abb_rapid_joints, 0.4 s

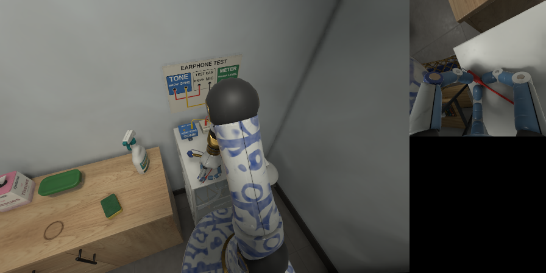R joints -18 31 -18 121 32 50 18, 379 79 5, -27 25 -93, 68 -64 -37, 18, tips 0 -17 132, 15 9 132, -14 8 133. Torso joints 550. Base. Head -9 48. Camera 17 139 693, 66 -10 -74, -16 -99 0
MoveAbsJ [-17.8,31.1,-18.3,121.5,32.5,50.0,18.3], vmax, fine, tool0;
g_MoveTo 18.1;
Set_thumb [0.0,-17.5,131.5];
Set_index [14.9,8.6,132.4];
Set_middle [-14.4,8.2,132.5];
Set_torso [550.4];
Set_base [0.0,0.0,0.0];
Set_head [-8.9,48.1];

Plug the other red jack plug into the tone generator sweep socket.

MoveAbsJ [-17.8,31.4,-18.2,121.5,32.6,49.7,18.2], vmax, fine, tool0;
g_MoveTo 7.5;
Set_thumb [0.0,-14.5,132.5];
Set_index [8.9,5.5,132.5];
Set_middle [-8.3,5.1,132.6];
Set_head [-9.1,48.1];
